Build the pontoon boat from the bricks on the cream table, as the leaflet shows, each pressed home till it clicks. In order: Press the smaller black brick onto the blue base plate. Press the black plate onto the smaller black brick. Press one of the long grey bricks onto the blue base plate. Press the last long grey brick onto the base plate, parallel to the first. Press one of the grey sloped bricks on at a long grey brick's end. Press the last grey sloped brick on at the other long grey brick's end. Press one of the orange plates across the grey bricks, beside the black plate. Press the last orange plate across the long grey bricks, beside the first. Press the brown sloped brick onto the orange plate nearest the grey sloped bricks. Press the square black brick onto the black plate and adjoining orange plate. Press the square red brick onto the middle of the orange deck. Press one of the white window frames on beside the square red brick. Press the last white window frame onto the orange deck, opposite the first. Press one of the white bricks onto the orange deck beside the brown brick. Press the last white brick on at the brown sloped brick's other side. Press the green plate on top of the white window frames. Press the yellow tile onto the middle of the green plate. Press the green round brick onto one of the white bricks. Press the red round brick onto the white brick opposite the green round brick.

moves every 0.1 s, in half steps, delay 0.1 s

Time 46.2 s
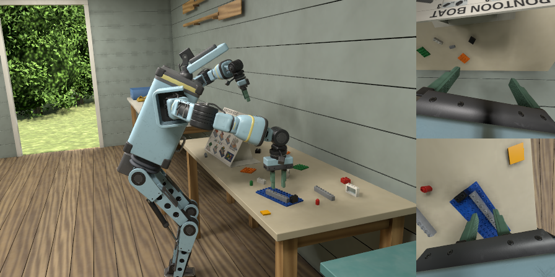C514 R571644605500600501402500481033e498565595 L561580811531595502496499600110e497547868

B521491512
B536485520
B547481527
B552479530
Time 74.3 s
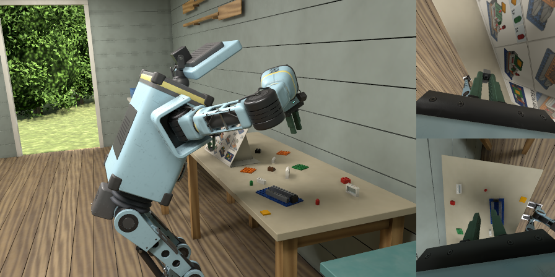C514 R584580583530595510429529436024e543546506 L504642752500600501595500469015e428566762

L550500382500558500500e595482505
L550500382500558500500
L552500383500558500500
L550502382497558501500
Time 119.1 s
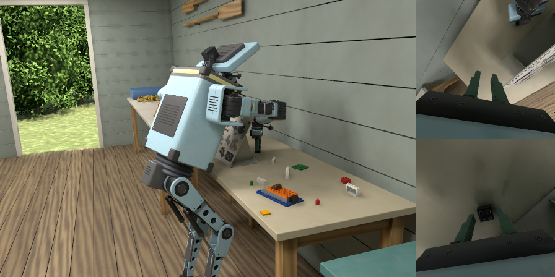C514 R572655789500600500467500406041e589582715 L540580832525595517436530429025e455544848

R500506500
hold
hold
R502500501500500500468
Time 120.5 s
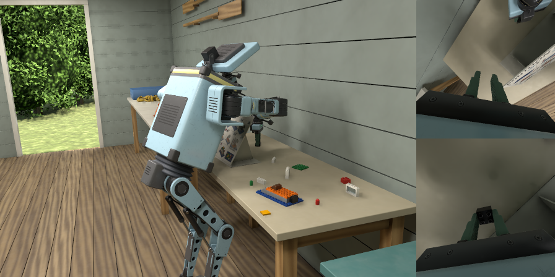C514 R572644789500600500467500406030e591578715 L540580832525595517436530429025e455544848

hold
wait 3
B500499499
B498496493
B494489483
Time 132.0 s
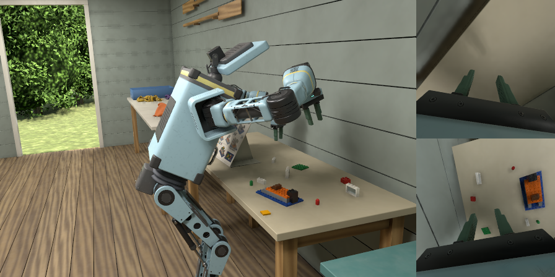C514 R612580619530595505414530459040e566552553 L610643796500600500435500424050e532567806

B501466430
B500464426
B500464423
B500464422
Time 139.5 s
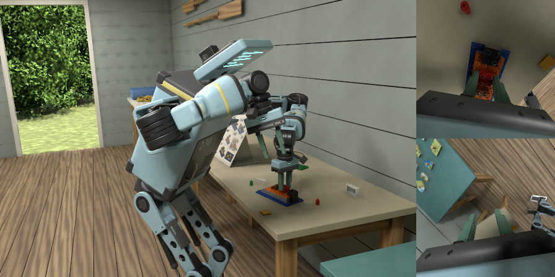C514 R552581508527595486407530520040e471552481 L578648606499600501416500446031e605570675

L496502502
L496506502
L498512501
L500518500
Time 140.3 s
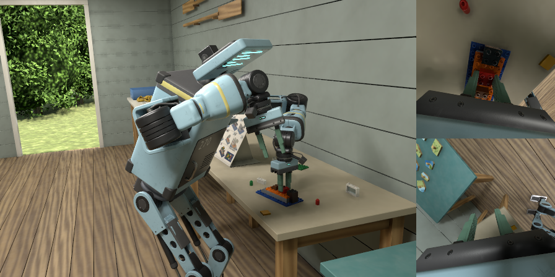C514 R551580508528595486407530520040e471552481 L577649606500600500416500446031e605570675

hold
hold
L500516500
L500506500500500500510
L500502500
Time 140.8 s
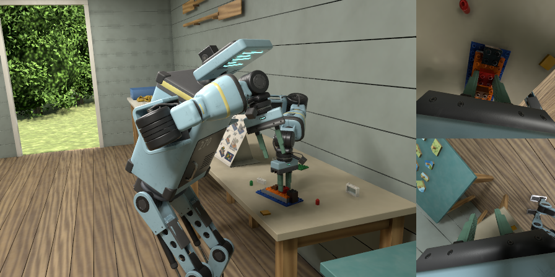C514 R551581508527595486407530520040e471552481 L577649606500600500416500446031e605570674

hold
hold
L500494500
L500474500
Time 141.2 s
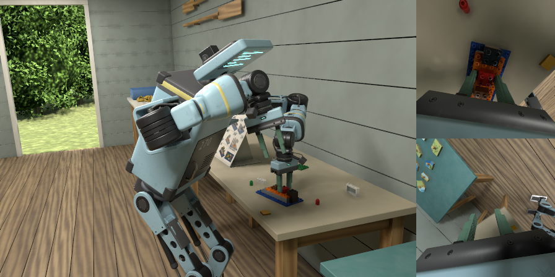C514 R552580508527595486407530520040e471552481 L577649606500600500416500446041e605570675

L500456500500500500493
L500462500
L505480502
L530492502500502500500
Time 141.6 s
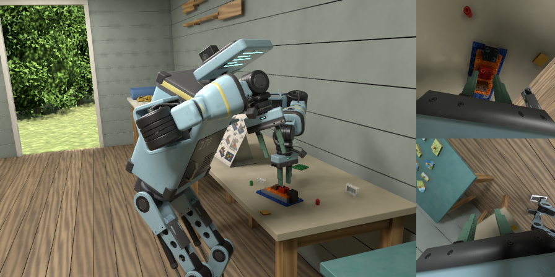C514 R552580508527595486407530520040e471552481 L577642606500600500416500446034e606567676

L559498506500504500500
L588500509500506500500
L609500512500508500500e499492532
L619500513500510500500e498492523
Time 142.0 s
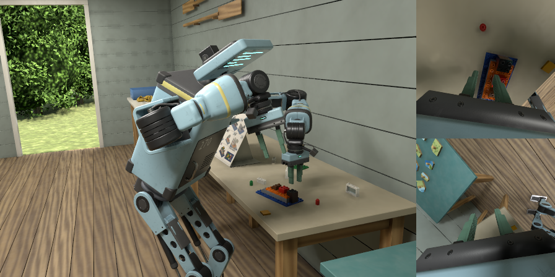C514 R552580508527595486407530520040e471552481 L592641608500600500414500449034e605566680

L619502513500510500500e498498514
L619502513500510500500
L619500513502510499500
L619502513502510499500
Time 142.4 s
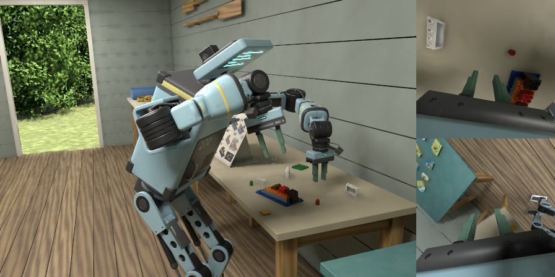C514 R552580508527595486407530520040e471552481 L618641611499600500410499456034e605565684

L618500511499510498500
L616506512499510498500
L607514512500508500500
L579518509502506499500
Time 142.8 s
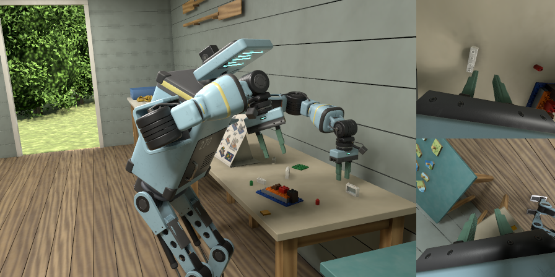C514 R552580508527595486407530520040e471552481 L643642613499600500408499462034e605568679

L545520504501504497500
L518512500
hold
hold
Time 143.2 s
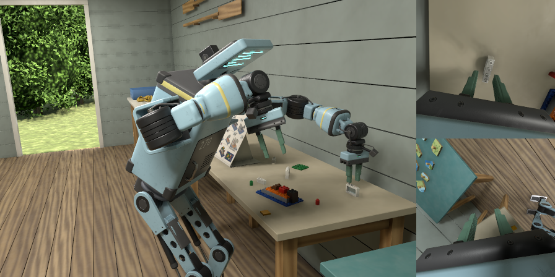C514 R552580508527595486407530520040e471552481 L652645614500600501407500464034e605572673

L500502500
hold
L497512495
L495522489500502500500
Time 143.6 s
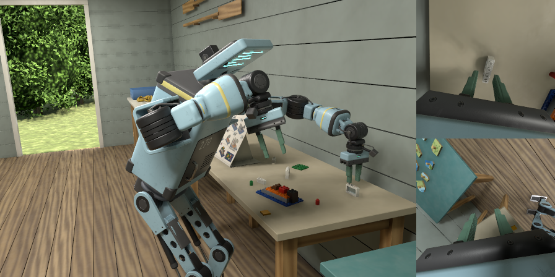C514 R552580508527595486407530520040e471552481 L652646614500600501407500464034e605572673

L495530491
L498530496500500500483
L500522500
L500512500
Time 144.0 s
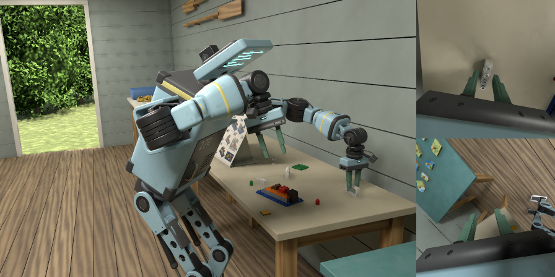C514 R552581508527595486407530520040e471552481 L651652613500600501406500465024e605575670

hold
L500502500
L500500500500500500484
hold
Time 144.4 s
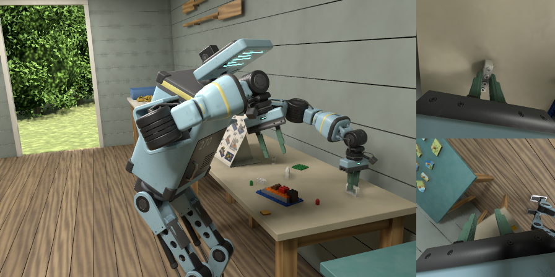C514 R552581508527595486407530520040e471552481 L651653613500600501406500465015e605575670

hold
hold
L487470500
L469440500500498500500
L436430499500494500500e504448547
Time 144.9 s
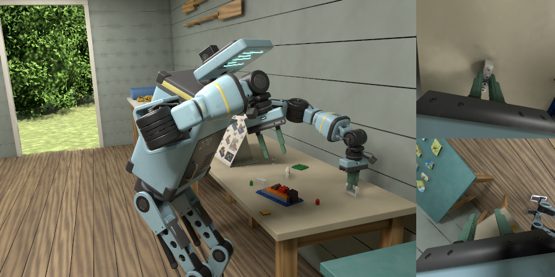C514 R552581508527595486407530520040e471552481 L650651613500600501406500465015e605574671

L406442496501490502500
L387464495501490502500
L381488496501490502500
L378500495500490500500
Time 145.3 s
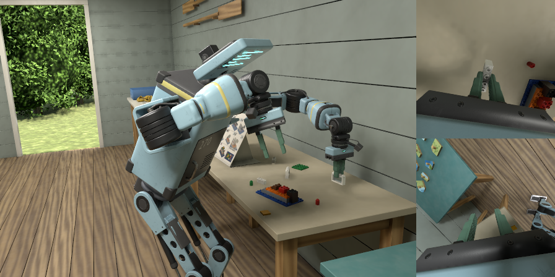C514 R552581508527595486407530520040e471552481 L632638612500600501409501459015e605565682

L380502494498488501500e498492514
L378502495499488503500e500492504
L381500496501490502500e501496493
L385502496501490502500e502500486
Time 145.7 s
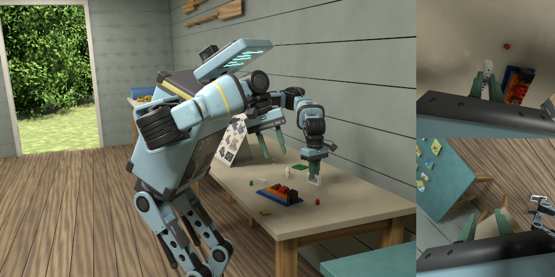C514 R552581508527595486407530520040e471552481 L606638611500600500412501452015e605563686

L396504495501490502500e502502479
L427518497501494502500e502510479
L461526498
L486522498
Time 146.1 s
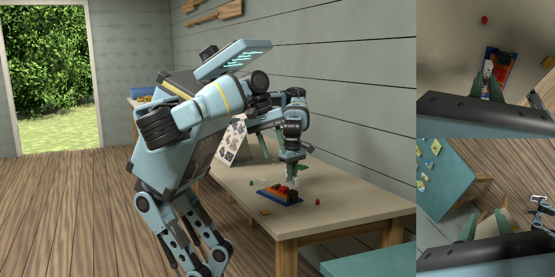C514 R552581508527595486407530520040e471552481 L585640610500600501415501447015e605564682

L497514499
hold
hold
hold
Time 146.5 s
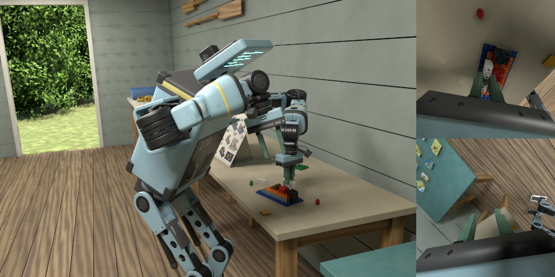C514 R552581508527595486407530520040e471552481 L583643610500600501415500447015e605566681

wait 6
L497502499500498500500
L494504496
L494504496
L497506499
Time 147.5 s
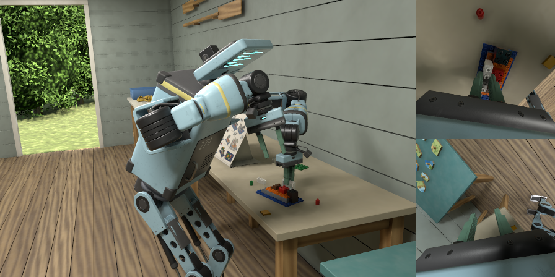C514 R552581508527595486407530520040e471552481 L583643610500600501416500446015e605566680

L500510500
L501516502
L501522502
L501524502
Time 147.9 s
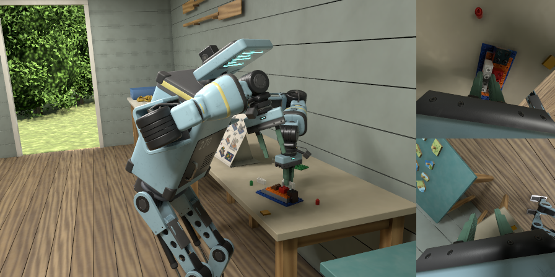C514 R551580508527595486407530520040e471552481 L582644610500600501416500446015e605567680

L501524502
hold
hold
L501514502
L500504500500500500510
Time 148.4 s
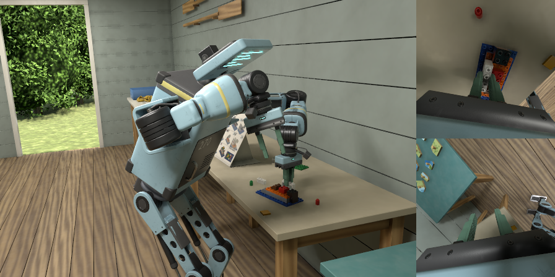C514 R551581508527595486407530520040e471552481 L582644610500600501416500446015e605567680

L500502500
hold
hold
R501504502500500500493 L500494500
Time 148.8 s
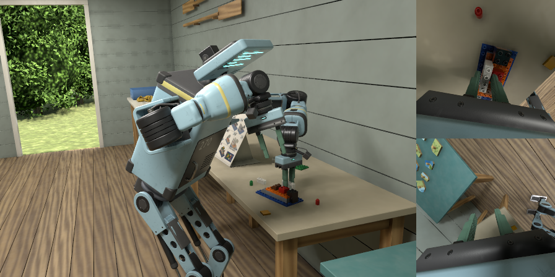C514 R552581508527595486407530520040e471552481 L582645610500600501416500446025e605567680

R503522505501504502500 L500470500
R506546512502510504500 L504440503
R518574527506520508500 L515418512498500496500e496448527
R529598539509528513500 L530406523496500493500
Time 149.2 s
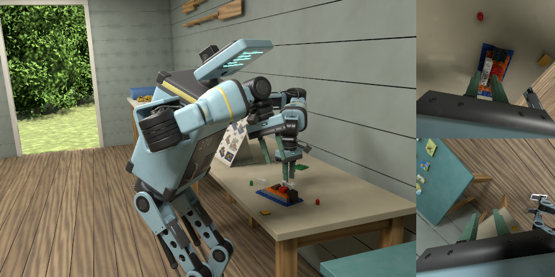C514 R553587510525596485407528525033e472553481 L583636610500600500416501446025e605564681

R535610547510534515500 L550402537495500489500
R536610549512536514500 L564402550494500488500
R536606549514534513500e573534519 L569402557492500484500
R536608549514534513500 L569402557492500484500
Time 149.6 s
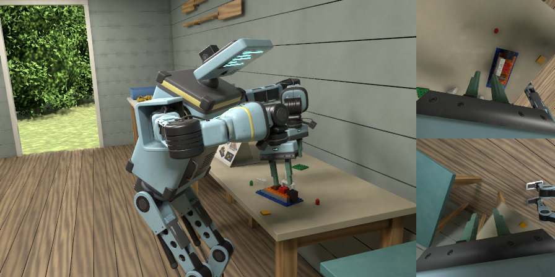C514 R560610520511599489414515550033e487560483 L594615619509600496416505446025e602553695

R535606547513534512500 L571402556492500484500e464470579
R533598544513532509500 L572402553492500484500
R524572533512524505500 L569402552494500483500
R514542520505514502500 L563408549494500485500
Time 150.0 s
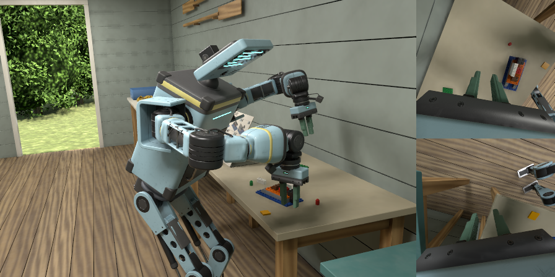C514 R568632529501600498428502570033e501569488 L610594631521597489417512445025e595547712

R506516508502506499500 L545432535495500491500
L526460520497500495500
R502500499 L511482508
hold
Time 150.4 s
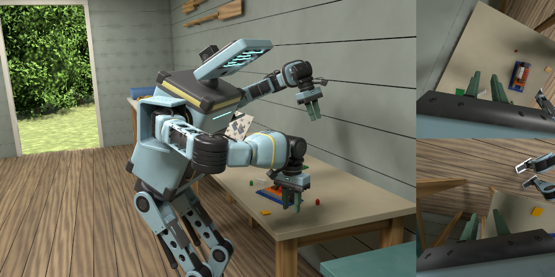C514 R569635531500600500431501573033e503573490 L618581637527595486418515445025e591546719

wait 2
B500501501
B499504503
B497507506
B496511510
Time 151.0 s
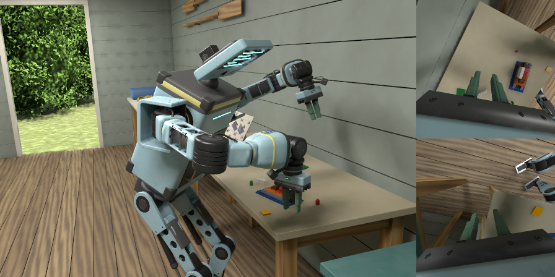C514 R569636532501600500431501572033e504573491 L618580638527595486418515445025e590545720

B495515513
B493519516
B492522519
B491525522
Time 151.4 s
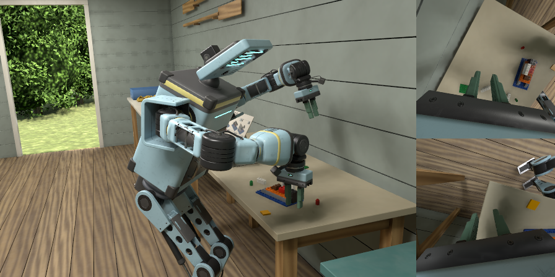C514 R574635542501600500428501570033e510573498 L619581650527595487420515442025e588545731

B490527525
B489530527
L500500500 B488532529
B487535530
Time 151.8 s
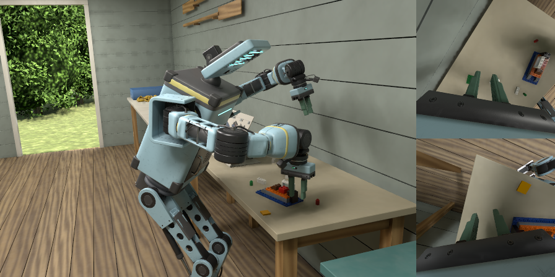C514 R581635561501600500423501564033e521573513 L618581672528595489425515436025e581545751

B486536532
B486537533
B486538534
B486538534
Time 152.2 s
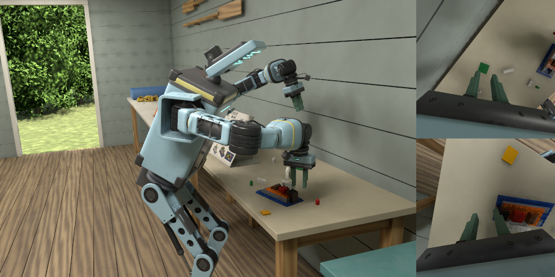C514 R588635588501600500418501557033e533573534 L615581702529595492431515429025e570545776

B485538534
B485538534
B486538534
B487537533
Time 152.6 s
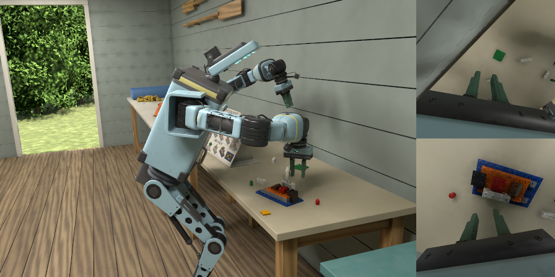C514 R593635617501600500412501548033e544573558 L608581733530595495439515422025e556545802

B487535531
B488533529
B488531528
B489528525
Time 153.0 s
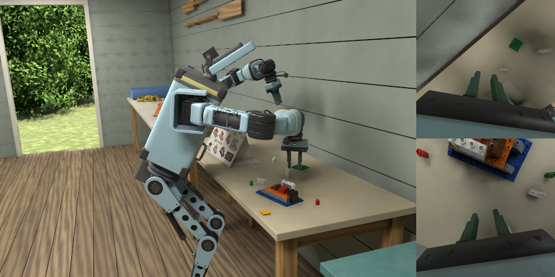C514 R596635644501600500408501540033e552573580 L599581761530595498446515417025e541545825

B490526523
R500500498 B492523520
B493520518
B495516515
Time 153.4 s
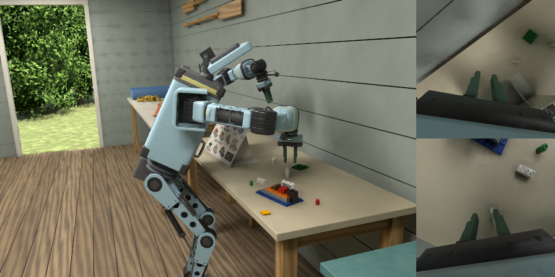C514 R595635664501600500406501533033e556573598 L590581781530595500452515413025e528545841

B496513511
B497509508
B498505504
hold
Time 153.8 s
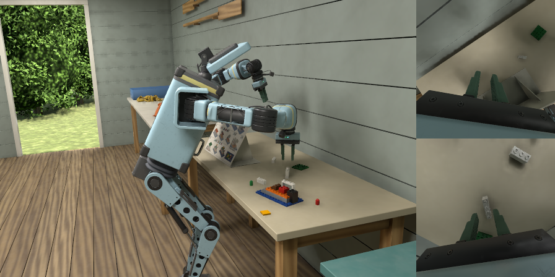C514 R595635675501600500404501530033e558573606 L586581791530595501456515412025e521545849

hold
hold
hold
hold
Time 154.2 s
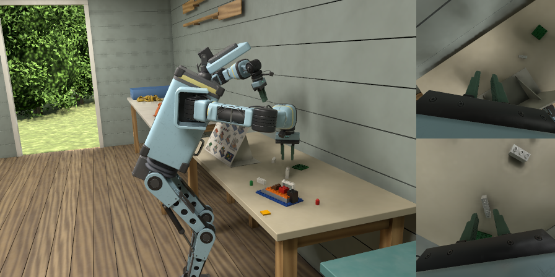C514 R595635675501600500404501529033e558573607 L585581791530595501456515412025e521545849

R500524502
R502548504
R502566506
R502568508500500500483
